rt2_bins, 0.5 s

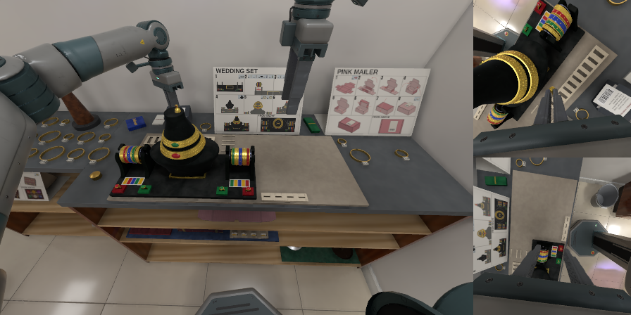R 521 -182 333, 0 0 -100, -99 14 0, 60. L 720 149 174, -14 -6 -99, 78 61 -15, 6. Base. Head -6 46. Camera 137 -9 549, 69 -8 -72, -11 -99 0

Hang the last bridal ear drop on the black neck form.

0 128 128 128 128 128 128 136 122 126 154 149 121 198 242 128 128 128 128 128
